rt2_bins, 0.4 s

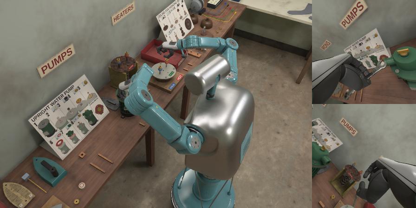R 536 -270 334, 41 8 -91, 89 19 42, 5, tips 18 32 106, 18 62 108, 6 43 74. L 544 102 290, 4 3 -100, -84 -54 -5, 8, tips 15 -35 124, 23 -58 125, 6 -58 125. Base. Camera -132 879 1347, 35 -57 -74, -85 -53 0

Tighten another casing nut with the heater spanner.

0 128 128 128 128 128 128 242 128 128 128 128 128 128 128 128 128 128 126 68 128 128 126 255 128 128 128 128 128 128 128 128 128 128 128 128
